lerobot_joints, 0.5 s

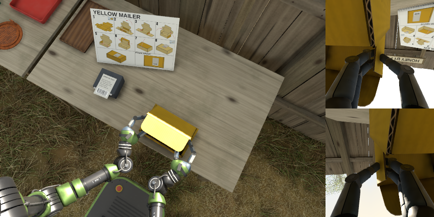R joints -29 -12 82 -110 -61 22, 552 -110 983, 97 22 3, -21 96 -15, 0, tips 0 -6 144, 12 9 147, -12 6 146. L joints -28 -12 82 -111 -60 22, 553 108 982, 97 -23 3, 23 96 15, 0, tips 0 7 144, 12 -9 147, -12 -5 146. Torso joints 749. Base. Camera 347 -94 2179, 23 13 -96, 51 -86 0
{"right_j1.pos": -28.5, "right_j2.pos": -11.6, "right_j3.pos": 81.9, "right_j4.pos": -110.5, "right_j5.pos": -60.8, "right_j6.pos": 21.6, "right_grip.pos": 0, "right_thumb_x.pos": 0.0, "right_thumb_y.pos": -6.5, "right_thumb_z.pos": 143.8, "right_index_x.pos": 11.5, "right_index_y.pos": 9.1, "right_index_z.pos": 147.0, "right_middle_x.pos": -11.5, "right_middle_y.pos": 5.6, "right_middle_z.pos": 145.7, "left_j1.pos": -28.3, "left_j2.pos": -11.5, "left_j3.pos": 81.7, "left_j4.pos": -110.9, "left_j5.pos": -60.0, "left_j6.pos": 22.2, "left_grip.pos": 0, "left_thumb_x.pos": 0.0, "left_thumb_y.pos": 6.6, "left_thumb_z.pos": 144.2, "left_index_x.pos": 11.5, "left_index_y.pos": -9.1, "left_index_z.pos": 146.7, "left_middle_x.pos": -11.5, "left_middle_y.pos": -5.4, "left_middle_z.pos": 146.2, "t1.pos": 748.7, "forward.pos": 0.0, "left.pos": 0.0, "turn_left.pos": 0.0}

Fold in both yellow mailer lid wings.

{"right_j1.pos": -29.5, "right_j2.pos": -13.4, "right_j3.pos": 83.6, "right_j4.pos": -110.4, "right_j5.pos": -61.6, "right_j6.pos": 21.4, "right_grip.pos": 0, "right_thumb_x.pos": 0.0, "right_thumb_y.pos": -8.9, "right_thumb_z.pos": 144.0, "right_index_x.pos": 11.5, "right_index_y.pos": 11.1, "right_index_z.pos": 147.1, "right_middle_x.pos": -11.5, "right_middle_y.pos": 7.8, "right_middle_z.pos": 145.9, "left_j1.pos": -28.1, "left_j2.pos": -11.6, "left_j3.pos": 81.7, "left_j4.pos": -111.7, "left_j5.pos": -59.6, "left_j6.pos": 22.6, "left_grip.pos": 0, "left_thumb_x.pos": 0.0, "left_thumb_y.pos": -14.5, "left_thumb_z.pos": 132.2, "left_index_x.pos": 11.5, "left_index_y.pos": 13.9, "left_index_z.pos": 134.7, "left_middle_x.pos": -11.5, "left_middle_y.pos": 11.6, "left_middle_z.pos": 137.1, "t1.pos": 748.7, "forward.pos": -0.1, "left.pos": 0.0, "turn_left.pos": 0.0}
